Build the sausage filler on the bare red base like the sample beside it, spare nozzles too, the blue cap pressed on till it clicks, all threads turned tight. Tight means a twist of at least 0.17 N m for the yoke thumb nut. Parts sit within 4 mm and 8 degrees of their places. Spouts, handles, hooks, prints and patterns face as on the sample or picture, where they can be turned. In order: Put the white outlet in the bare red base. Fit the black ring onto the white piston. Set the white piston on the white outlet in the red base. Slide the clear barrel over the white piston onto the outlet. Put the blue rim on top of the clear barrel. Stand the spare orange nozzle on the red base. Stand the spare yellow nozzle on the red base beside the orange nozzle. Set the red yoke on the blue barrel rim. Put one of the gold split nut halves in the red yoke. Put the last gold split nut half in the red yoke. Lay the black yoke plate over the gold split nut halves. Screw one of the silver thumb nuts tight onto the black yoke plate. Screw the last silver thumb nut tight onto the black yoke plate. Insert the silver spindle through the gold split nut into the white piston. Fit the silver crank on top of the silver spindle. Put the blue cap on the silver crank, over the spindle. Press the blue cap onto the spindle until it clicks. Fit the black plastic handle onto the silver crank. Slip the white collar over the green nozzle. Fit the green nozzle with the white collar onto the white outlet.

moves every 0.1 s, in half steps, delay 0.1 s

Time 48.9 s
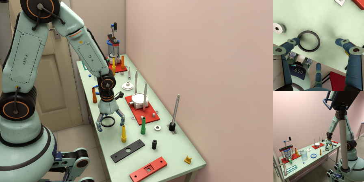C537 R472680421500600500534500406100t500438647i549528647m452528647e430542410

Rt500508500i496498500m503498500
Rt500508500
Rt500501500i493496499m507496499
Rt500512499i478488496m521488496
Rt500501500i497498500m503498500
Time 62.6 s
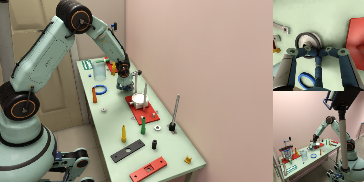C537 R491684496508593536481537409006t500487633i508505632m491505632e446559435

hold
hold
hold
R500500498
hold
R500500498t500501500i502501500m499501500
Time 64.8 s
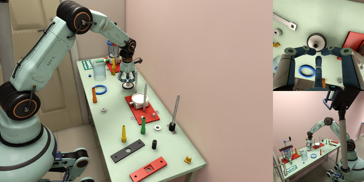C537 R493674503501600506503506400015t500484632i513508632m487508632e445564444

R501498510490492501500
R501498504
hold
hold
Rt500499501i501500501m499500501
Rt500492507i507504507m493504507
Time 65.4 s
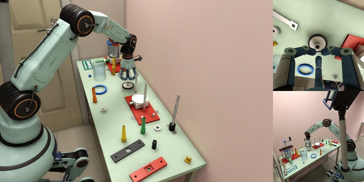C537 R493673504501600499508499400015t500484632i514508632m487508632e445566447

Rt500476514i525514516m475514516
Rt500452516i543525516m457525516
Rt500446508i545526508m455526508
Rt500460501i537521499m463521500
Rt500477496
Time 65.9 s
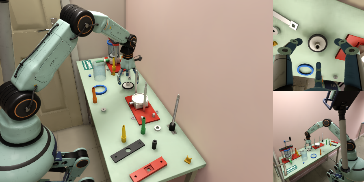C537 R493673504501600500508499400126t500428649i561535649m439535649e445566447

hold
hold
Rt500498500m499501499
hold
hold
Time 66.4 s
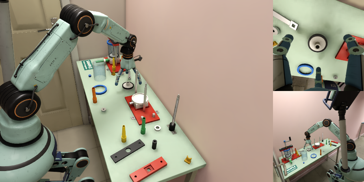C537 R493673504501600500508499400142t500418647i571541647m430541647e445566447

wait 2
R500498500
Rt500505500i496498500m504497500
R500498502t500512500i489494500m511494500
R500496502t500512500m511494500
R500498502500498502500t500510500i490494500m510494500
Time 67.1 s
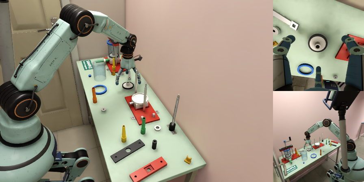C537 R493673505501600500508499400127t500428647i562536647m438536647e445566447

Rt500507500i491494500m510494500
Rt500506500i490494500m510494500
R500502502t500505500i490494500m510494500
R500504502t500506500i490495500m510494500
R502504500t500507500i490495500m510494500
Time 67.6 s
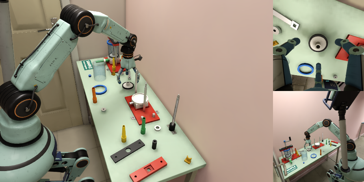C537 R493673505500600499509499400099t500438647i548528647m452528647e445567447

R502504500t500508500i490494500m510494500
R500504500t500509500i490494500m510494500
R498504500t500509500i490494500m510494500
R500504500t500509500i489494500m510494500
Rt500509500i489494500m511494500
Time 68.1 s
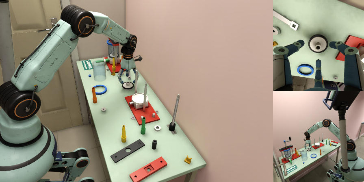C537 R493674505500600499509499400069t500451647i534520647m466519647e446567447

R500502500t500512500i489494500m511494500
Rt500512500i489494500m511494500
Rt500513500i495497500m505497500
Rt500513500i495497500m505497500
Rt500513500i497498500
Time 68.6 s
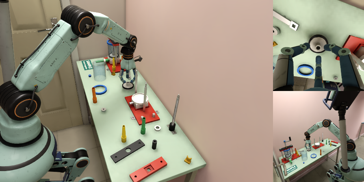C537 R493674505500600499509499400038t500468647i522513647m478513647e446568447

Rt500507497i489494496m511494496
Rt500504500i498499500m502499500
Rt500508497i491495496m509495496
Rt500500501i501500500m499500500
Rt500501500i503502501m497502501
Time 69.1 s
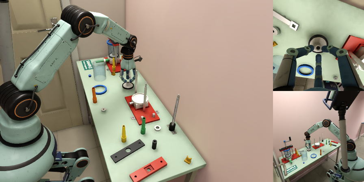C537 R493674505500600499509499400018t500480645i513508644m487508644e446568447

hold
Rt500500501
Rm498501501
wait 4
R500508500
R500516502
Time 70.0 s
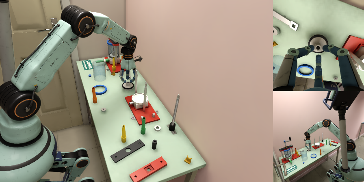C537 R493674505500600500509500400027t500478647i518511646m481511647e446568448

R502522502
R502526502500500498500
R500522500
R500514500
R500506500
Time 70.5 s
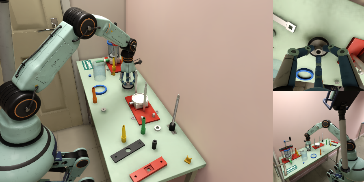C537 R493680505500600499509499400027t500478647i518511646m481511647e447570449

hold
R500500500
Rt500506500i496497500m505497500
hold
Rt500506500i496497500
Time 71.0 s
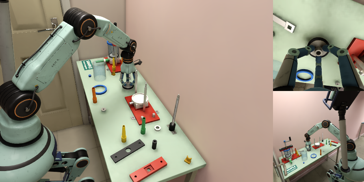C537 R494681505501600500509499400021t500482647i516509647m484509647e447570449

Rt500501500i496497500m505497500
Rt500502499i499499499m502499499
Rt500508496i492495495m509495495
Rt500514493i484492491m516491490
Rt500518491i480489488m520488487
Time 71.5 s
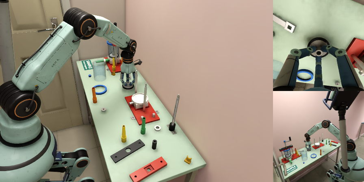C537 R494681505501600499509499400016t500484646i514508646m487508646e447570449

hold
Rt500515492
hold
Rt500513494i484491491m517489490
Rt500510495i486493493m514491492
R500498500
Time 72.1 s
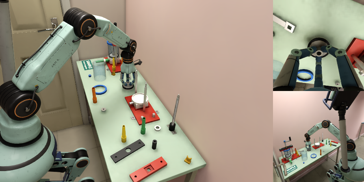C537 R494681505501600500509499400015t500485646i514508646m487508646e447570449

R500492500
R497482495
R479472477500494500500
R458464454500486500500
R441458435500480500500t500511495i485492492m515491491
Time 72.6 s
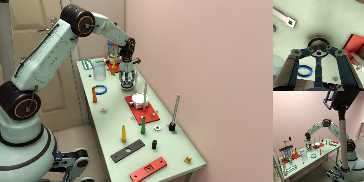C537 R489675500501600500513500401015t500485646i514508646m486508646e443563444

R434458426500478502500t500513493i483491490m517489489
R432460424500478502500t500515493i481490489m519488488
R434460422500476502500t500515492i480490488m520488487
R449456416498470502500
R472456411498466502500
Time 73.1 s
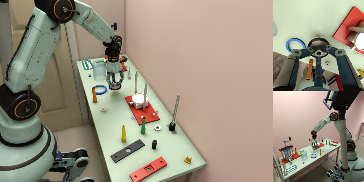C537 R472664479501600500536500407014t500485646i514508646m487508646e430546427

R520464420498464502500
R564474434498464502500
R595486457498468502500
R605496475500472502500
R610500481500476502500
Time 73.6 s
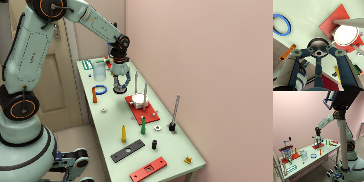C537 R489658464499600500563501422014t500485646i514508646m487508646e433545421

R605504485498480500500
R589518486498480498500
R568530490500478498500
R539532495500484498500
R512526500
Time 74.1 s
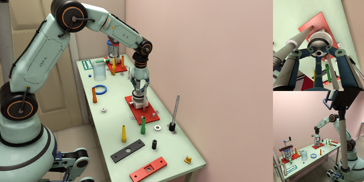C537 R510663461498600500576501435014t500485646i514508646m487508646e446555425

hold
R498502500500500500500
R500500500
hold
hold
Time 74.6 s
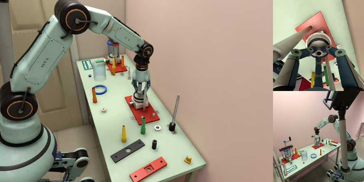C537 R510665461499600500576501435014t500485646i514508646m487508646e447556425

R500500502500500498500
R499502504503500496500
R499504504
R500506502
R498506500
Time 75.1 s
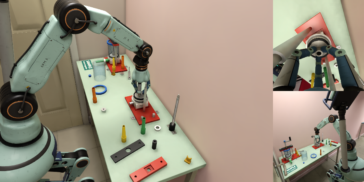C537 R510666462500600501576500435014t500485646i514508646m487508646e447555425

R498508500
R500508500
R502508500
R500506500
R500506500
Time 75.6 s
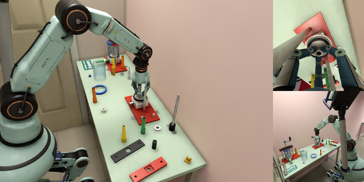C537 R510668462500600501576500435014t500485646i514508646m487508646e447556426

hold
R500500500
hold
R500500500
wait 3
Rt500512494i483491490m517490489
Rt500505498i493496497m508496497
Rt500499500i501500500m499500500
Rt500497500i502501500m498501500
Rt500496500i504502500m496502500
hold
hold
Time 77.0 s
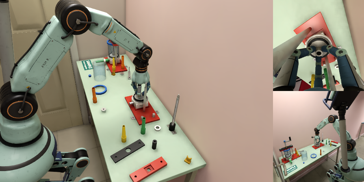C537 R510668462500600501576500435021t500482646i517509646m484510647e447556426

Rt500498500i501501500
Rt500498500m499501500
hold
hold
Rt500499500i501500500
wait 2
R500494500
R500484500t500496500i503502500m496502500
R500460500t500484500i513508500m486508500
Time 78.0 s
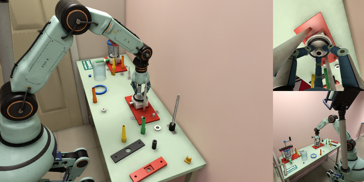C537 R510667462500600501576500435027t500478646i519510646m481511647e447555425

R500436500t500473500i523514500m476513500
R498414500t500474500i524514500m476513500
R498398500
R495392505
R488396512
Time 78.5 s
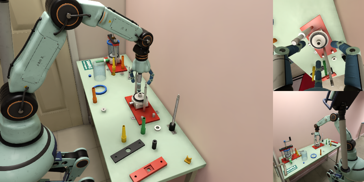C537 R510646462501600501576500435085t500449647i544525647m456525647e439549421

R469420534
R445456557
R431490575
R428516579
R428526579500500502500
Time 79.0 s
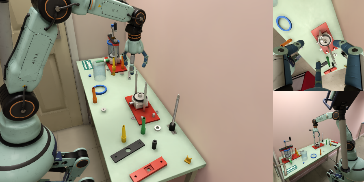C537 R497632475501600501576500435088t500448647i545526646m454526647e431545423

R428528577
R428528577
R426530578
R428528579
R428526579
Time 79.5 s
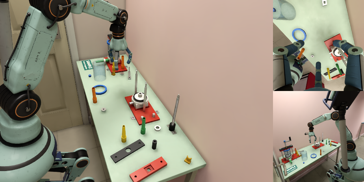C537 R477640496500600500576500435088t500448647i545526646m454526647e429547432

R428528579
R428528577
R426530578
R428528577
R435528572
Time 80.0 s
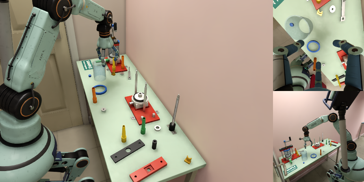C537 R458648518500600500576500435088t500448647i545526646m454526647e426553445

R443526563
R462524541
R481520518
R495512505
hold
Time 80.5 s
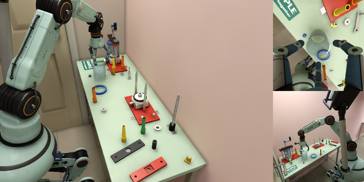C537 R447654529500600500576500435088t500448647i545526646m454526647e424557452

hold
R500506502
R500514502
R500522502498500498500
R502526502
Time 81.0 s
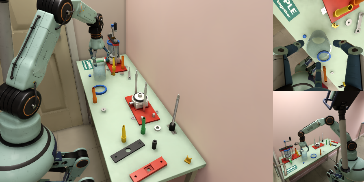C537 R447656529500600500576500435088t500448647i545526646m454526647e424558453

R500522502
R500514500
R500506498
hold
R500500500
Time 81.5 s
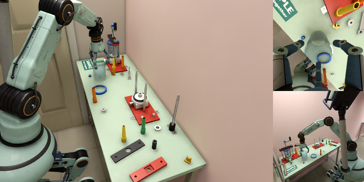C537 R447660529501600499576499435088t500448647i545526646m454526647e425559455

Rt500506500i494497500m505497500
Rt500502500i498499500m502499500
Rt500507499i491495499m509495499
Rt500505500i496497500m504498500
Ri496497500m505498500
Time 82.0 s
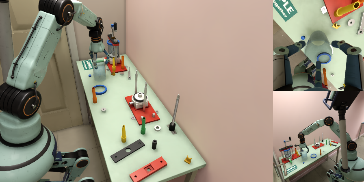C537 R447660530501600500576499435077t500453646i540523646m459523646e425559455

Ri496498500m505498500
Rt500509499i487493498m513493498
Rt500515497i479488495m520488495
Rt500516497i478488495m521487495
Ri479488495m520488495
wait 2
